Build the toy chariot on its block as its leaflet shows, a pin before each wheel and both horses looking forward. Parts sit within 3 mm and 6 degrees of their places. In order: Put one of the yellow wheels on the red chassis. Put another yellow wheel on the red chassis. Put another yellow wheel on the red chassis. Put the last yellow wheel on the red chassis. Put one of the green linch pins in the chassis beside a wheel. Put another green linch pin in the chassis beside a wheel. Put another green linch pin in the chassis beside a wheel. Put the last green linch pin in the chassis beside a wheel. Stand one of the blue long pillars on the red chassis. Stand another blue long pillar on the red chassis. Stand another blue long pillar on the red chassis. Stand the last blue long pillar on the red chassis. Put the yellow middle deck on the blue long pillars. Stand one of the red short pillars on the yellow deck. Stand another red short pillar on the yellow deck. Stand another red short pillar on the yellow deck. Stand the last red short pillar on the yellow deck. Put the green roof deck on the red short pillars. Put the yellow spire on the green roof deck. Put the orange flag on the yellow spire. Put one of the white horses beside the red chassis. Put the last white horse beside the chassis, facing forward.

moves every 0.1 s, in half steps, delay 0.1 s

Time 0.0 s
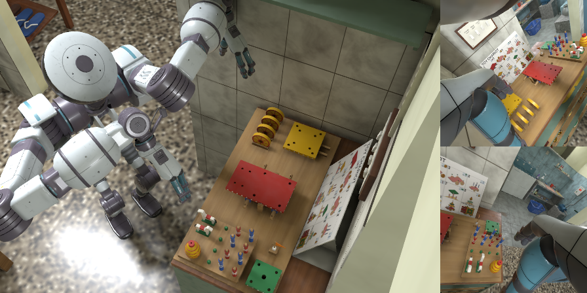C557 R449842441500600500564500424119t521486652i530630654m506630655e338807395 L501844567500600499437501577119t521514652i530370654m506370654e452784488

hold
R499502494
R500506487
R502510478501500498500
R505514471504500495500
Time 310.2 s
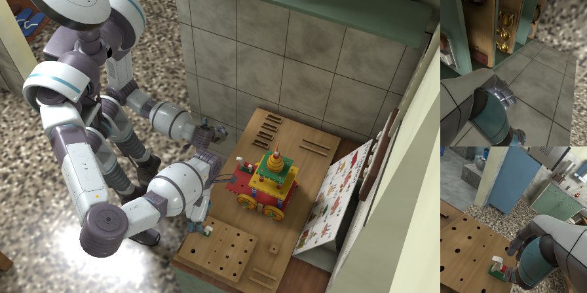C557 R469902431500600500457500410023t521536653i534580655m509580654e410804382 L473967583482534592430430512056t522481653i530404655m506404654e375920600

R500526500
R500542500502498501500
R500546500
R500542500
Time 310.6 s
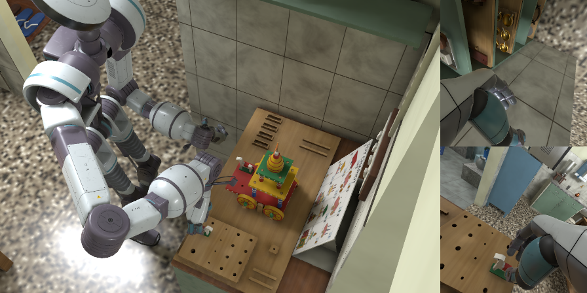C557 R469907431500600500457500409023t521536653i534580655m509580654e411807382 L473967583482534592430430512056t522481653i530404655m506404654e375920600

R500532500e511510506
R500518500t500503500i500496500m500497500
Rt500505500i500494500m500495500
Ri500494500m500495500
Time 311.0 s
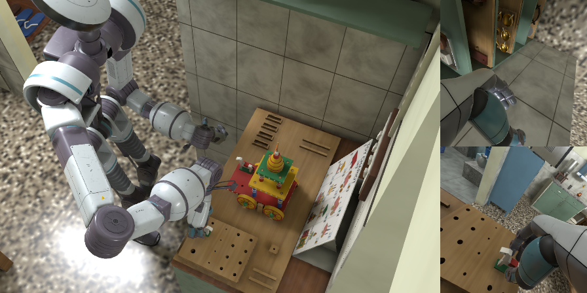C557 R469914431500600500458500409020t521538653i534578655m509579655e413809383 L473967583482534592430430512056t522481653i530404655m506404654e375920600

R500500500t500504500i500494500m500495500
Rt500504500i500494500m500495500
Ri500494500m500495500
Rt501500500i499498499m500499500
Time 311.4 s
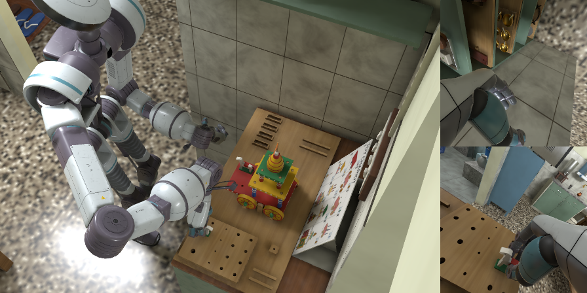C557 R469914431500600500458500409009t521542653i534571655m509573655e413809383 L473967583482534592430430512056t522481653i530404655m506404654e375920600

Rt501506498i499496498m500498498
Rt502513496i498494497m500496497
Rt502517495i498492497m500493497
hold
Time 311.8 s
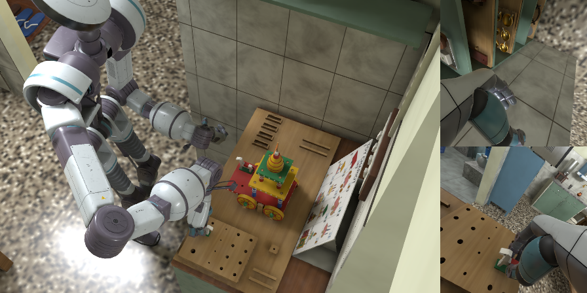C557 R469914431500600500458500409008t521543653i534570655m509572654e413809383 L473967583482534592430430512056t522481653i530404655m506404654e375920600

R500498500i498491497
R500488500
R500474500
R502466501500492500500
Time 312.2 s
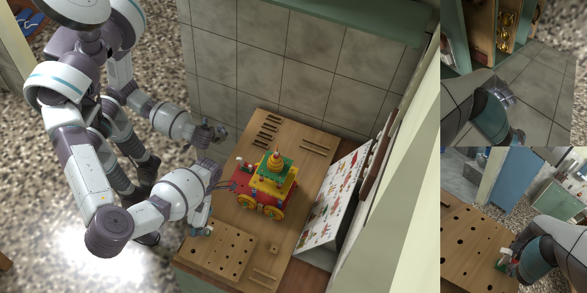C557 R469912431500600500458500409007t521543653i533570655m509571654e412809383 L473967583482534592430430512056t522481653i530404655m506404654e375921600

R500468503498476499500
R502474504498456499500
R502476507500442500500e476470489
R507474508500436500500e471464488
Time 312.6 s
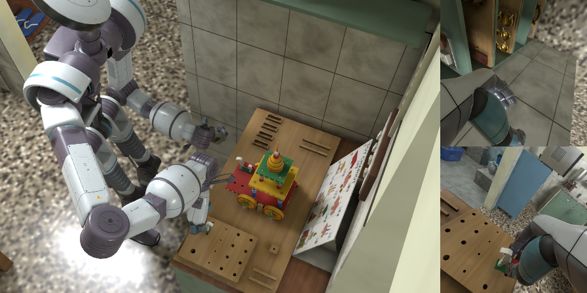C557 R469907432500600500473500404007t521543653i533570655m509571654e410806381 L473967583482534592430430512056t522481653i530404655m506404654e375920600

R509474512500434497500e466470489
R511478516500432497500e461474485
R512482520500432497500e449494481
R514484521501432498500e440508479
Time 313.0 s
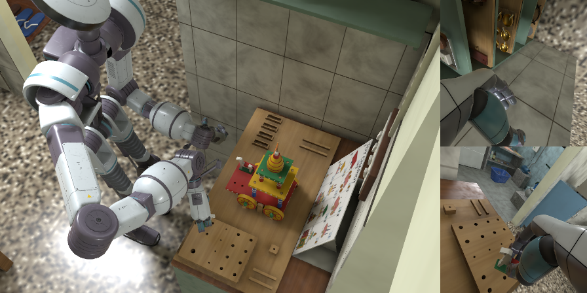C557 R471902434501600500519499402007t521543653i533570655m509571654e403799379 L473967583482534592430430512056t522481653i530404655m506404654e375920600

R515486519501432498500e436504481
R515490519501432498500e432508480
R517488521501432496500e426514481
R516494522502432497500e429510483
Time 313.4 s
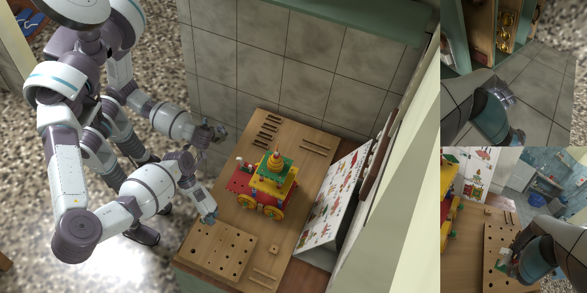C557 R475899439501600499567499426007t521543653i533570655m509571654e389801374 L473967583482534592430430512056t522481653i530404655m506404654e375920600

R517492521502432497500e439498488
R518492522502432497500
R518496522502432497500e445508490
R518496522502432497500e452508493
